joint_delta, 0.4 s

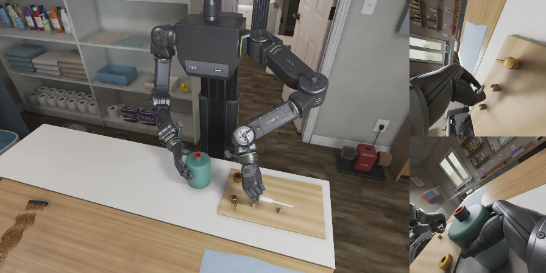R joints 10 7 -32 96 42 -25 51, 515 84 78, 11 96 -24, 99 -11 0, 81, tips 12 -9 103, 18 94 102, 3 89 105, -10 88 102, -24 85 87. L joints 74 50 -98 97 28 -75 56, 577 312 61, -1 51 -86, -100 -2 -1, 3, tips 13 -29 104, 14 -51 105, 5 -38 53, -9 -35 48, -18 -35 43. Torso joints 780. Base. Camera 1162 325 755, -75 -24 -62, -30 95 -1

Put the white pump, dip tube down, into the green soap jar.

R501501499498502500499491t501509502i499493502m500497500r499497501l500500500 L555594597579683556476498t501489496i501511496m500500499r500499499l500500499
